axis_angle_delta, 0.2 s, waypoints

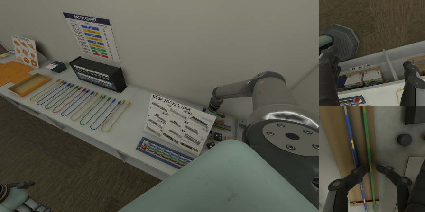R 392 -616 26, -2 3 -100, -61 79 4, 15, tips 0 -17 145, 23 101 131, 0 16 147, -23 102 129. L 401 381 211, -1 -1 -100, 96 26 -1, 126, tips 0 76 145, 23 -74 147, 0 -74 147, -23 -74 147. Base. Head -30 50. Camera 121 -39 839, 56 -32 -77, -50 -87 0

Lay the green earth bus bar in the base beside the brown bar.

right position: 0.0 0.1 -0.3; rotation: -0.29 -0.91 0.28 0.1; gripper: 0.7; thumb: 0.0 0.5 0.0; index: 0.0 0.2 -0.2; middle: 0.0 -0.5 0.0; ring: 0.0 0.1 0.0
left position: 0.0 0.0 0.0; rotation: -0.97 0.22 0.09 0.1; index: 0.0 0.0 0.0; middle: 0.0 0.0 0.0; ring: 0.0 0.0 0.0
base: 0.0 0.0 0.0
